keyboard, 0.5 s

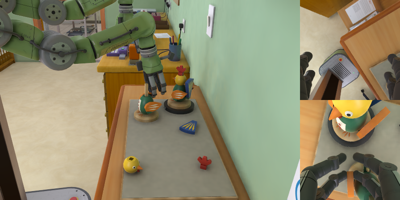R 29 403 920, 20 98 7, 31 1 -95, 10, tips 18 -13 147, 18 13 147, -18 12 147, -18 -12 147. L -100 298 1167, 0 100 0, 85 0 -53, 126, tips 18 74 147, 18 -74 147, -18 -74 147, -18 74 147. Base. Camera 492, 0 43 90, 100 -1 0

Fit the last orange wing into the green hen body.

R> r5 z5 thumb 0 -3 0 index 0 3 0 middle 0 12 4 ring 0 -12 4
